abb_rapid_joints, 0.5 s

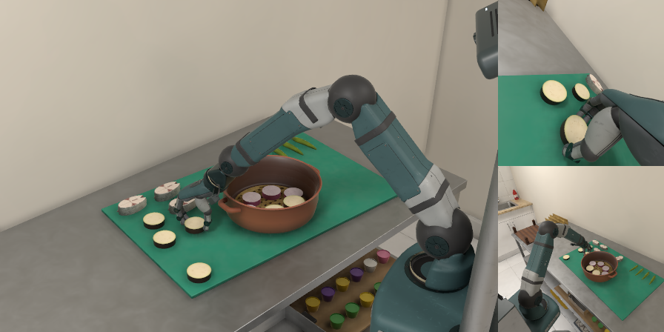R joints -2 35 100 8 0, 675 34 31, 0 0 -100, 100 3 0, 49, tips 15 11 124, 22 76 125, 4 75 125. Torso joints 586. Base. Camera -178 1218 1080, 43 -74 -52, -86 -50 0
MoveAbsJ [-1.7,35.2,99.9,8.0,0.2], vmax, fine, tool0;
g_MoveTo 49.3;
Set_thumb [14.9,11.4,124.2];
Set_index [21.5,75.9,125.0];
Set_middle [3.9,75.5,125.4];
Set_torso [585.6];
Set_base [0.0,0.0,0.0];

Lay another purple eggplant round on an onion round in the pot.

MoveAbsJ [-0.5,26.0,99.9,17.2,0.0], vmax, fine, tool0;
g_MoveTo 34.7;
Set_thumb [15.1,19.1,123.6];
Set_index [21.4,70.7,124.3];
Set_middle [4.0,72.6,124.9];
Set_base [-0.1,0.0,0.0];
